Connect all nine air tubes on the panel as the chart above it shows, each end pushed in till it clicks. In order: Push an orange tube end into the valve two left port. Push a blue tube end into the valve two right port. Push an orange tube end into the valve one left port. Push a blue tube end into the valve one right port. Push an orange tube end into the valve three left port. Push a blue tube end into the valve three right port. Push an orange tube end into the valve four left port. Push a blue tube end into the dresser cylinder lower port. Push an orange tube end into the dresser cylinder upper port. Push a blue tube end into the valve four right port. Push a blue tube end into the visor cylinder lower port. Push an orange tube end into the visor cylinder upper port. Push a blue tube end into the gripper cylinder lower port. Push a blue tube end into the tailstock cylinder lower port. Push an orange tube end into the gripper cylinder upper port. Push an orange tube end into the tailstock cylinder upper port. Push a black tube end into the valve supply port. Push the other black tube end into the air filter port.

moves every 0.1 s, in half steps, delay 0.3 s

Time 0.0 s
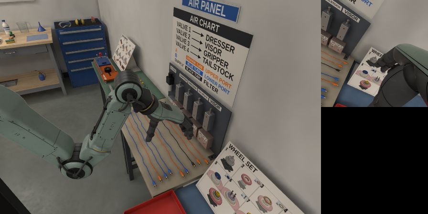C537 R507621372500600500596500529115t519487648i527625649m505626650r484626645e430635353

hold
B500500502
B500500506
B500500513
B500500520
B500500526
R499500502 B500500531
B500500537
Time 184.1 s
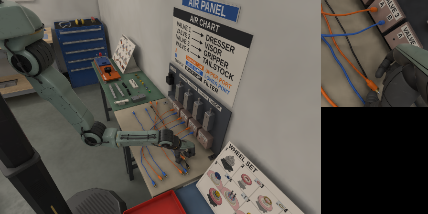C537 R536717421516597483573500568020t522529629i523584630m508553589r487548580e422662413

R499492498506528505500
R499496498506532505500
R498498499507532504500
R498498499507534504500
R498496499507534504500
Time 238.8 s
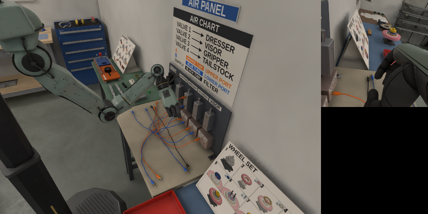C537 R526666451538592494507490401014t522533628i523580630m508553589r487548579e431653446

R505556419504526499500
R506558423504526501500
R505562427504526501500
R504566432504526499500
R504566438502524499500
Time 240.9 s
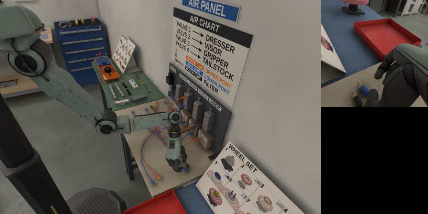C537 R532713403538592489455508411014t522533628i523580630m508553590r487548579e435655425

R498516501
R496514499
R493510496
R487504491
R487502491495500504500
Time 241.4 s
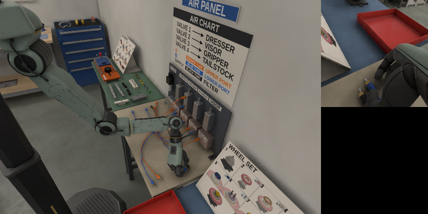C537 R533719402540591494456513411014t522533628i523580630m508553590r487548579e435656424

R489504493489500505500
R495506497485500507500
R496510499482500510500
hold
R498502501496500501500t500500501
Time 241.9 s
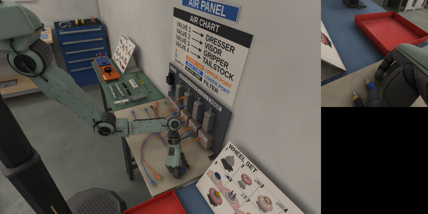C537 R530720400537592488456506410014t522533628i523580630m508553590r487548579e435656424

hold
hold
hold
hold
hold
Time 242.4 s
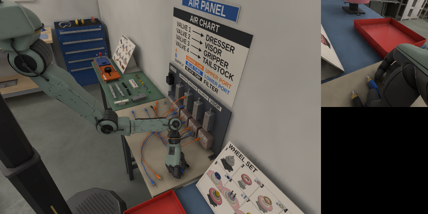C537 R530721400535592483456500410014t523533629i523579630m508553590r487548579e436655425

Rt499501500i500499500
Rt499505500i500495500
hold
Ri501495500
R499502498i501495500
hold
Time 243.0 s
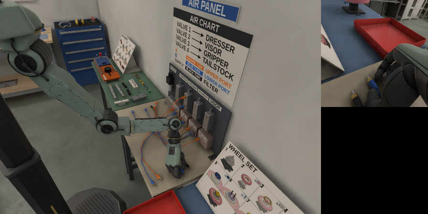C537 R530721400535592483456500410010t522536628i523576630m508553590r487548579e436655425

Rt500497500i500495500
Rt500499500i500499500
Rt500502499i500498498m500500498r500500499
Rt501506498i501496497m500499496r500500496
R501502502i501495497
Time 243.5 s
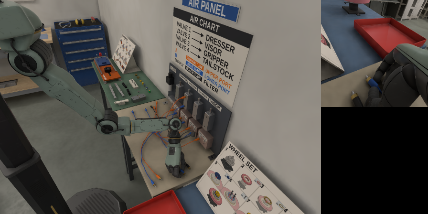C537 R530721400535592483456500410005t522537628i524570631m508553590r487548579e436655425

Rt500505499i501495499m500500496r500500496
Rt500502500i500498500m500500496r500500497
Rt500501501m500500496r500500497
Ri500499500m500500496r500501497
Rt500501500m500500497
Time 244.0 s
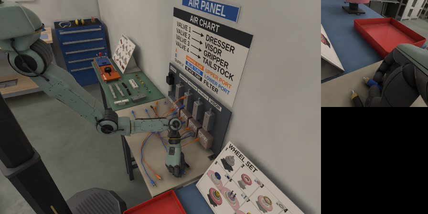C537 R530721400535592483456500410001t523540627i525568629m508552584r487549574e436655425

Rt500503499i500497499m500501497r500501498
Rm500501497r500501498
Rt501504498i501496498r500501498
Rt501505498i501495498m500501498r500501498
Rr499501498
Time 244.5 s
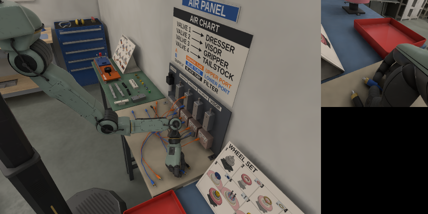C537 R530721400535592483456500410001t522540628i525568630m508553579r487550570e436655425

R500500500t501504499i501496498
Ri501495498
Ri500496498
R499500498t500501500i500499499
Rm500500501r501500501
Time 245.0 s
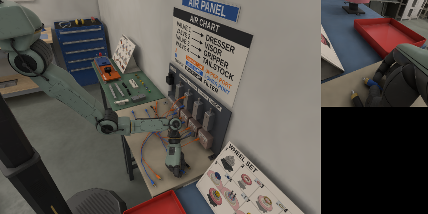C537 R530721400535592483456500410001t523541627i525568630m508554576r486551567e436655425

Rt500501500
Rt500503500i500497500m500499502r500499502
hold
hold
R500498500t501504498i501496498
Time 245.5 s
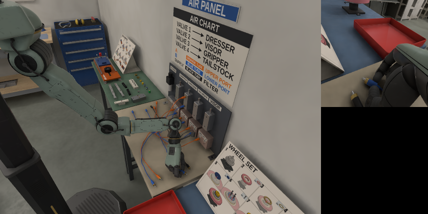C537 R530721400535592483456500410002t522540628i525568630m508554577r487551568e436655425

R502492499500498500500t501505498m500501499r500501499
R502480501502492501500t501504498m500501498
R503470503504488501500t500502499i500498499m500500499
R504464505504482501500m500500501
R504460505504476501500r500499501
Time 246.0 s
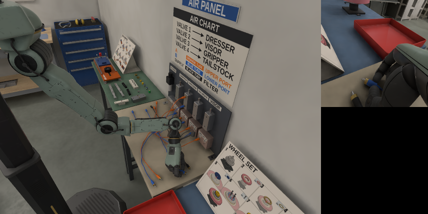C537 R530720400535592483457500410001t522541628i525567631m508553578r486551569e436655425

R503456511506474500500t501504499i501497499m500500501
R505456515508472500500i501496499
R506458519508470500500
R506462521506472500500
R508468527506472500500i500497498
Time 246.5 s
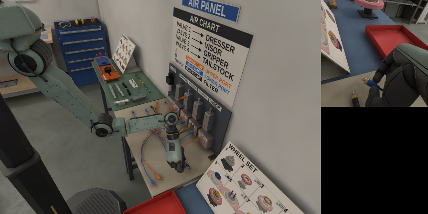C537 R531708403536593496477505403001t522541628i525568631m508554578r486550569e428660423

R510476533506472500500m500500501
R513484536509474502500
R516492539509474502500
R518500538508472500500
R520506540508470500500
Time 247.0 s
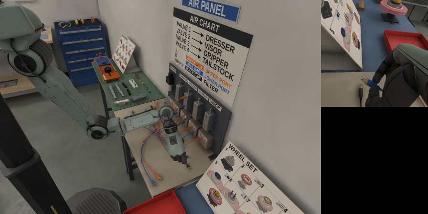C537 R533700409535593510501510401001t522541628i524567631m508554578r486550569e425661422

R524512539508470500500i501496498m500500499
R526516536508472500500t501505498m500500498r500501499
R529524535506476500500t501506498i501495497
R534528536504482501500i501494497m500500498r500501499
R535530533504490501500t501507497i501493496r500500499
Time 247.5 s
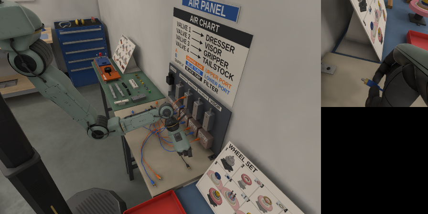C537 R538701421529592526528518406001t522541628i525567631m508554579r486550569e425661423

R531526528502496499500r500500499
R524520518t502508497i501493497
R514512512
R506506505
Rt502506498
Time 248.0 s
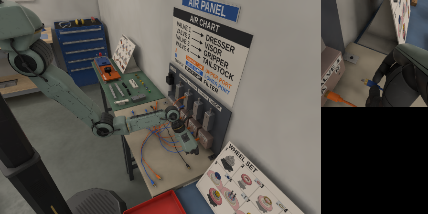C537 R547708431524591533541522411000t522542628i525567631m508554576r486551568e432657424

Rt502503499i501496498
R501500502m500500501r500500501
Rt501504498m500500502
R508500506504500499500t501507497i501493496
R517500507506500498500t501508496i501492495m499500500
